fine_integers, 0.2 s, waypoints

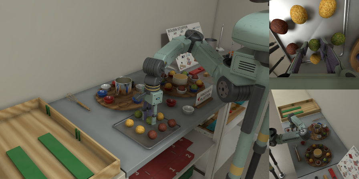R 484 206 855, 0 0 -100, 97 -23 0, 37. Base. Camera -85 892 1445, 62 -64 -45, -71 -71 2
48397,20597,85465,-24573,-19536,-21,3698,0,0,0

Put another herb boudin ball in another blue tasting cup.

48418,20586,85498,-24575,-19539,-34,3311,-13,16,2
